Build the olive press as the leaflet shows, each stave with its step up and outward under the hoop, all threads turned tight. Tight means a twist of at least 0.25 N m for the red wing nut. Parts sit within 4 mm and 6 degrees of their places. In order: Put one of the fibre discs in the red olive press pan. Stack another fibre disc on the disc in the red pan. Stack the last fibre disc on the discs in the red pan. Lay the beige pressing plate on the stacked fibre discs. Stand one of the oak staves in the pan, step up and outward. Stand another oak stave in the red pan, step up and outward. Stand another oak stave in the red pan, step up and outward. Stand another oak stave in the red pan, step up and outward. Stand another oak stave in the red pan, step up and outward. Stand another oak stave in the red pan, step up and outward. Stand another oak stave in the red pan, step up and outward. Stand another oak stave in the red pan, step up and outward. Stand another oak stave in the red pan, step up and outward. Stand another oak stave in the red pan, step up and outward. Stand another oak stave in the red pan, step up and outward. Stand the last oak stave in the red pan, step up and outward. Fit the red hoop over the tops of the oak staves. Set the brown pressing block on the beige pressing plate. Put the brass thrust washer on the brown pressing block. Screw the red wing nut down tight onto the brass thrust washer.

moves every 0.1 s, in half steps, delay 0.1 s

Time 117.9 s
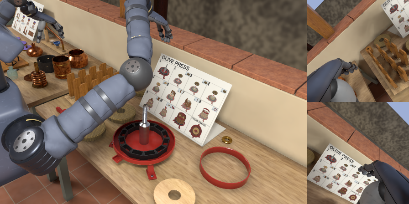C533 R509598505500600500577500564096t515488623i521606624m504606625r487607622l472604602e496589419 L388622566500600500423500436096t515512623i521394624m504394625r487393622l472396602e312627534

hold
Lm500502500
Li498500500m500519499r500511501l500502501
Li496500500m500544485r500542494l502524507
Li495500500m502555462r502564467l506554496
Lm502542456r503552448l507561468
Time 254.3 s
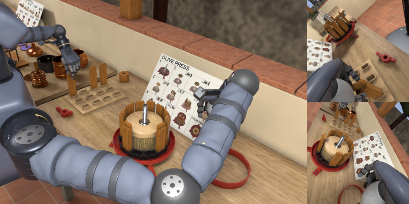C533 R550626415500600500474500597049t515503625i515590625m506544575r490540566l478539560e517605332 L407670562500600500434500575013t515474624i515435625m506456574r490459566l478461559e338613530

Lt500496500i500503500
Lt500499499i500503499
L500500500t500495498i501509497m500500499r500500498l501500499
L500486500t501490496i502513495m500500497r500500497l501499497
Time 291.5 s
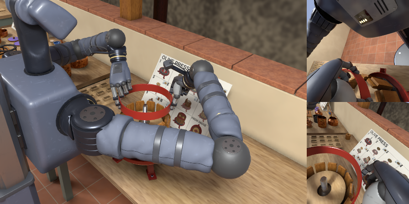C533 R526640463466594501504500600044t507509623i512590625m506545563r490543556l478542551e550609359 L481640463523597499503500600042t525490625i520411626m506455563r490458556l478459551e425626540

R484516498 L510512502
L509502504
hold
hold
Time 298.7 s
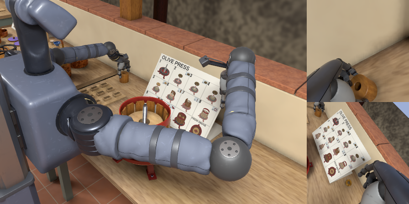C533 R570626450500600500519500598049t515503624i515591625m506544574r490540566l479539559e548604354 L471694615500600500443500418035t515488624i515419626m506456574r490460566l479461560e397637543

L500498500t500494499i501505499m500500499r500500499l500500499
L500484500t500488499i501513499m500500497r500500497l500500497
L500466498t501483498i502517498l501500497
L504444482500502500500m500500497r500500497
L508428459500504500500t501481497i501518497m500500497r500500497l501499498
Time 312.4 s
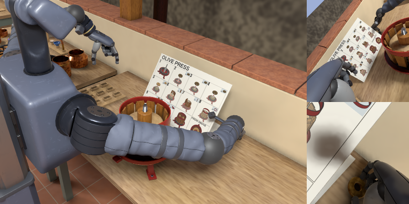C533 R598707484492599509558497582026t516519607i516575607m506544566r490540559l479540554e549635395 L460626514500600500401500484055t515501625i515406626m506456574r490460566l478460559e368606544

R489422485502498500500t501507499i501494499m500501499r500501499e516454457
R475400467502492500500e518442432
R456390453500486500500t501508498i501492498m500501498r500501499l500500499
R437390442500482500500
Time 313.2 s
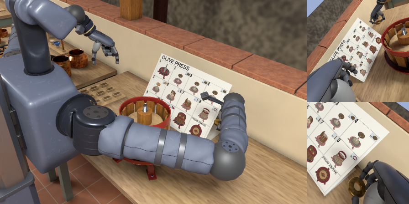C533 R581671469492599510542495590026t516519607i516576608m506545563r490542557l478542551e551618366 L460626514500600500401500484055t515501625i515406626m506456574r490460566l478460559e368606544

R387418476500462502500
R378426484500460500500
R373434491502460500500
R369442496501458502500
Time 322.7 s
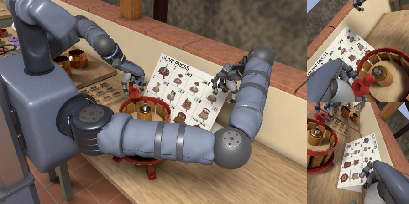C533 R570626450500600500459500591037t515511613i515583613m506544574r490540566l479539560e551605363 L495636471499600500409499459021t515479624i515431625m506455563r490457556l478458551e432597537

L548504462500456498500e564442427
L524512483500476498500
L507512496500490500500
L500506500
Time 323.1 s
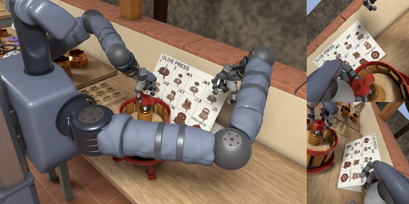C533 R570626450500600500459500591037t515511613i515583613m506544574r490540566l479539560e551605363 L504638463500600501423500436021t515479624i515431625m506455563r490457556l478458551e449586521

hold
hold
L500498498
hold
L500500500
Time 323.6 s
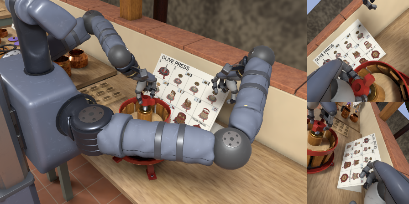C533 R570626450500600500459500591037t515511613i515583613m506544574r490540566l479539560e551605363 L504638463500600501423500436021t515479624i515431625m506455563r490457556l478458551e450586520

L499504498500500498500
L499508496503500497500
L499510496
L499510498500502500500
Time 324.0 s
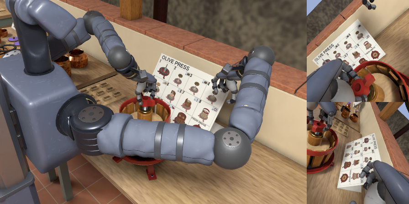C533 R570626450500600500459500591037t515511613i515583613m506544574r490540566l479539560e551605363 L504639463501600501423502436021t515479624i515431625m506455563r490457556l478458551e450587520

L498506500500512500500
L498502501500526500500
L498502501500548500500
L498502501500568502500
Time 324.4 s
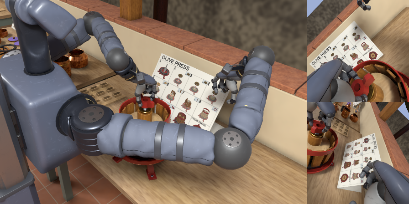C533 R570626450500600500459500591037t515511613i515583613m506544574r490540566l479539560e551605363 L504641463501600502420502441020t515479624i515432625m506455563r490457556l478458551e449588522

L498502501500586502500e439528558
L498502501500596500500
L497502503500598500500
L497502503498598500500
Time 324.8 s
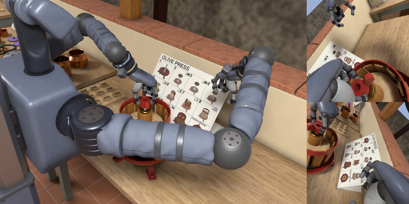C533 R570626450500600500459500591037t515511613i515583613m506544574r490540566l479539560e551605363 L503641462501600501400501499020t516479624i515432625m506455563r490457556l478458551e438594533

L497504503498596500500
L499504506500592500500
L499504506500592502500
L499504506500596502500
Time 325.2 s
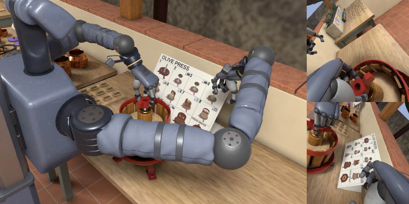C533 R570626450500600500459500591037t515511613i515583613m506544574r490540566l479539560e551605363 L503641462502600500423501563020t517478624i515431625m506455563r490457556l478458551e431603538

L501504506500598502500
L501502506500600502500t498482496i503521494
L501502506500596502500
L503504505500586502500e558510454
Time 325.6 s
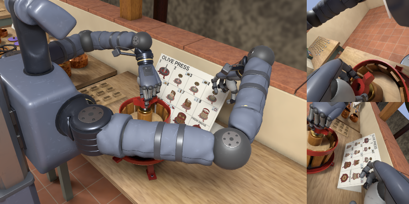C533 R570626450500600500459500591037t515511613i515583613m506544574r490540566l479539560e551605363 L503641463501600499482501598020t517478624i515431625m506455563r490457556l478458551e440613533

L503502505500566500500
L501502504500542500500
L503502505501522502500
L503502503
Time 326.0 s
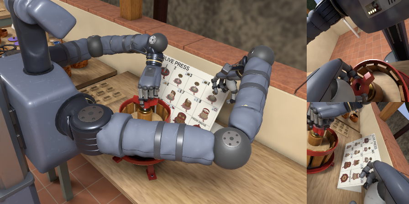C533 R570626450500600500459500591037t515511613i515583613m506544574r490540566l479539560e551605363 L502641463501600498530502595020t517478624i516431626m506455563r490457556l478458551e449614526

L503502503502502500500
hold
L503504503t498485496i502520494
L503502505t499493499i501509498
L504500507t500501500i500499500
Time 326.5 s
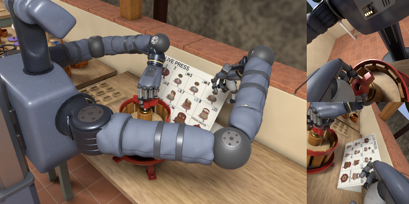C533 R570626450500600500459500591037t515511613i515583613m506544574r490540566l479539560e551605363 L502641463500600498534502594020t516478624i516430626m506455563r490457556l478458551e450614525

L506496510t500502500i500499500
L509492512502500500500t500504500i500499500
L509490514504500501500t500505500i500499500
L509488516t499510500i500495499m500501504r500501502l500501501
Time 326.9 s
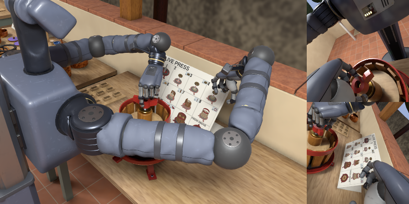C533 R570626450500600500459500591037t515511613i515583613m506544574r490540566l479539560e551605363 L504640465500600499535501594026t516480624i516421626m506455563r490457556l478458551e450613524

L487490528502492500500t499516500i500488498m500501506r500502506l501502505e476488523
L461494546500482500500t499523500i500480498m500500506r500501504l500502504
L458498564500476500500i500480498m500500506r500503504l501502504
L475498574500476500500i500489499m500500505r500502504l500501504
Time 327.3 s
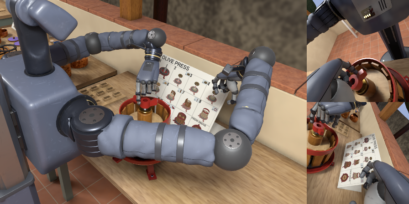C533 R570627450500600500459500591037t515511613i515583613m506544574r490540566l479539560e551605364 L499639472500600500527500596055t515500625i515402625m506456569r490459560l478460555e445612529

L507500565500476500500i500501501m500500504
L535502551502476500500i500508502
L553502527502476500500i500508502r500500502l501500502
L560502499500476500500i499507501m500500501e526484484
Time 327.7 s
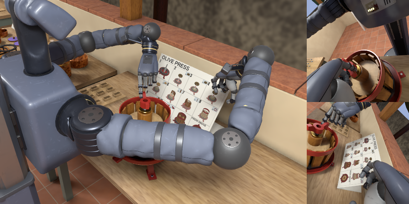C533 R570626450500600500459500591037t515511613i515583613m506544574r490540566l479539560e551605364 L502639484500600500509500600064t515506624i516398625m506456573r490461564l478461558e438613535

L548502468500478500500i499504501r500499501e527486482
L532502444500478500500i498502500r500499501
L504502431500476500500i498500500
L475500431500476498500i499498500
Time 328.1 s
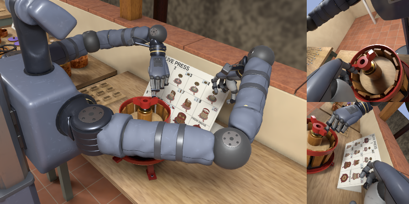C533 R570626450500600500459500591037t515511613i515583613m506544574r490540566l479539560e551605364 L511639477500600500493500600060t515506624i515406626m506456574r490460566l479461560e443611531

L447500447500476498500i499496499
L426500466500476500500i500495499
L421502496500476500500e430498543
L425502524500478500500i501496499e420496543
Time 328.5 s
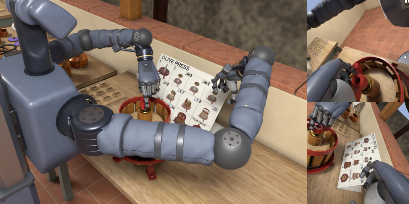C533 R570626450500600500459500591037t515511613i515583613m506544574r490540566l479539560e551605363 L499639467500600501475499597062t515506624i513402626m506456574r490460566l479461560e437611535

L444502547498478500500e420496537
L467502562500478500500i502500500e430502529
L500502564500476502500e455502516
L529502554500476502500i501503501
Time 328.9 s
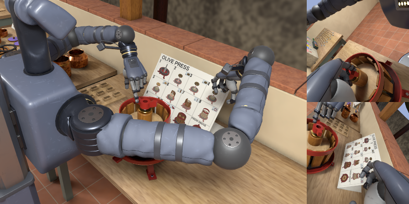C533 R570626450500600500459500591037t515511613i515583613m506544574r490540566l479539560e551605363 L489640477501600501458500591064t515506624i515397624m506456574r490460566l479461560e420611543

L550502530500478500500i500504501
L563500504500478500500
L556500472500476500500i499502501
L542500444502476499500
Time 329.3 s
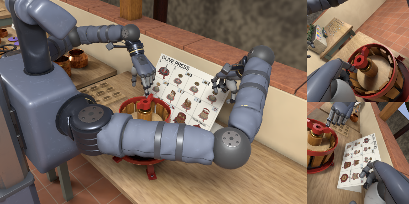C533 R570626450500600500459500591037t515511613i515583613m506544574r490540566l479539560e551605363 L500640482500600500444500583062t515506624i516402626m506456574r490460566l479461560e421610543

L515502427502476499500
L487500423500476500500i499497499e519470490
L456500434500476500500
L433502452500476500500i500496499
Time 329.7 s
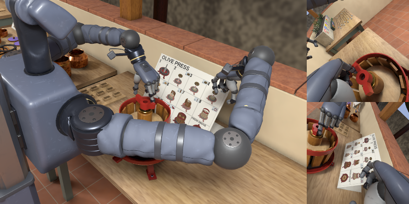C533 R570627450500600500459500591037t515511613i515583613m506544574r490540566l479539560e551605363 L501640467500600501430499571061t515506624i514403626m506456574r490460566l479461560e429606540

L424502480498476500500
L426502508498478500500i501498499
L441502534500476500500
L463502553500472500500i501502500
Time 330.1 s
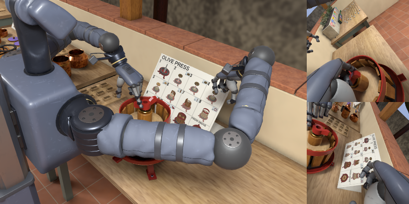C533 R570626450500600500459500591037t515511613i515583613m506544574r490540566l479539560e551605363 L486641465500600500419500558063t515506624i515399625m506456574r490460566l479461560e420602543

L495500556500466500500
L524500549500462502500e485484501
L548500525500462502500i500497498e525482491
L564502500502462500500i499495497e560482481
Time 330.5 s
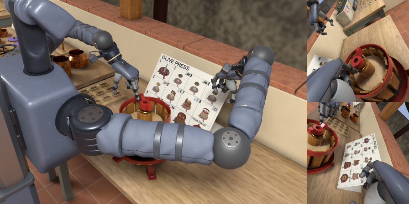C533 R570626450500600500459500591037t515511613i515583613m506544574r490540566l479539560e551605363 L487641475500600500406500535061t515506624i516405627m506456574r490460566l479461560e411601545

L563502469502460500500i499493496e588476467
L555500441500460498500i499490495e601470454
L531500421500462498500i499489494
L504502413500462500500
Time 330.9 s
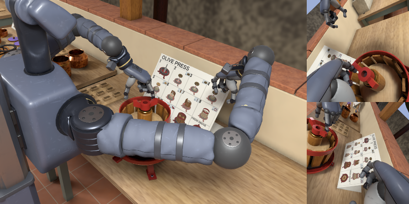C533 R570626451500600500459500591037t515511613i515583613m506544574r490540566l479539560e551605363 L499641467500600500400500507063t515506624i515399624m506456574r490460566l479461560e427596539

L474502416500458500500i500495499
L450500431500454500500i501499501
L438500459500454500500i501503502
L437502489500454500500i501506503
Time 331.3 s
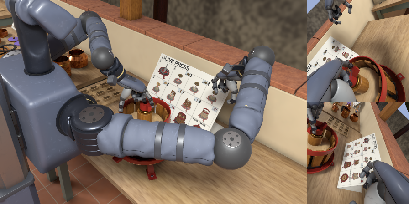C533 R570627450500600500459500591037t515511613i515583613m506544574r490540566l479539560e551605363 L492641451500600500403500476067t515506624i515391621m506456574r490460566l479461560e445589525

L450502521500458500500i500508503
L467502546500464500500i499508503e480474508
L497502557500468502500i499508503e466462515
L526500557500472502500i498505502e470474514
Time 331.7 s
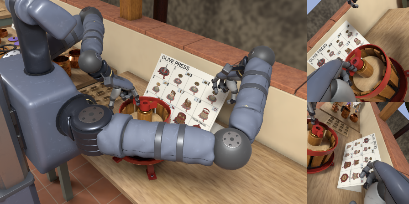C533 R570626450500600500459500591037t515511613i515583613m506544574r490540566l479539560e551605363 L483642457500600501414501449063t515506624i516400625m506456574r490460566l479461560e447584522

L552500541500478500500e493496504
L569502520500482500500e517506488
L574502490500484500500i499497499e541506464
L568502462500484500500i500496499e554498445
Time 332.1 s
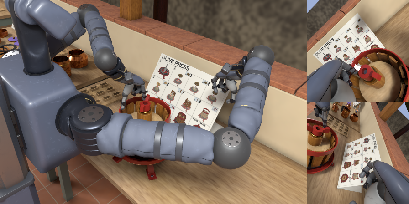C533 R570626450500600500459500591037t515511613i515583613m506544574r490540566l479539560e551605363 L495642464500600500423500436060t515506624i514405627m506456574r490460566l479461560e445581522

L548500470500488498500i500495499e541502456
L525500500500490498500i501495499e511502488
L507500522i501498499
L498500528i501500500
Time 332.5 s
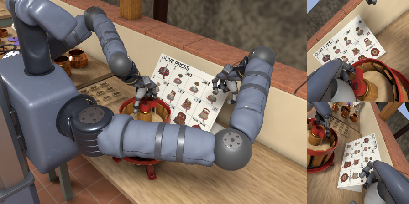C533 R570627450500600500459500591037t515511613i515583613m506544574r490540566l479539560e551605363 L504642460500600500429500429063t515506624i514400625m506456574r490460566l479461560e452582515

L496500518
hold
Li500501500
hold
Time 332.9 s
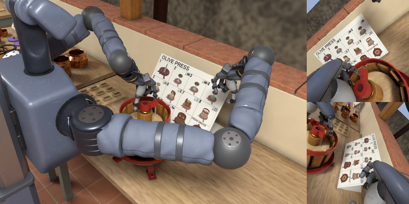C533 R570626450500600500459500591037t515511613i515583613m506544574r490540566l479539560e551605364 L503642463500600500429500429063t515506624i515400625m506456574r490460566l479461560e450582517

Lt500497500i500501500
Lt500489500i500509500
Lt500487500i500512500
Lt500487500i500511500
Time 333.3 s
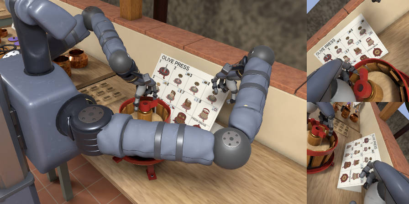C533 R570626450500600500459500591037t515511613i515583613m506544574r490540566l479539560e551605364 L503642463500600500429500429053t516499624i515407626m506456574r490460566l479461560e450582517

L500498500t500494500i500504500
Lt500495500i500504500
Li500504500
Lt499500500i500499500
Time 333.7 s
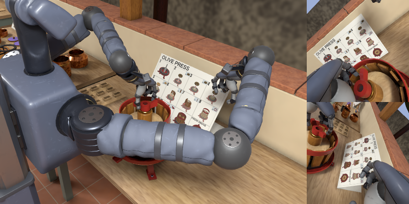C533 R570626450500600500459500591037t515511613i515583613m506544574r490540566l479539560e551605364 L503642463500600500429500429039t516490624i515415626m506456574r490460566l479461560e450582517

Lt500494500i500505500m500500499r500500499l500500499
Lt499500500i500501500m500501500r499500500l500500499
Lt500492500i500509500m500500499r500500499
Lt500502500i500499500m500500501r500500501l500500501
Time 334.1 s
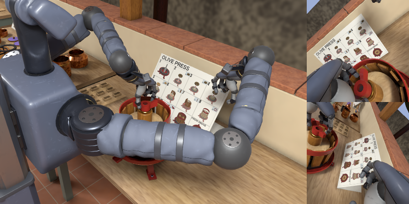C533 R570626450500600500459500591037t515511613i515583613m506544574r490540566l479539560e551605364 L503642463500600500429500429034t515487624i515418626m506457574r490460566l479461559e450582517

Li500499500
hold
hold
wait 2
L500500500500508500500
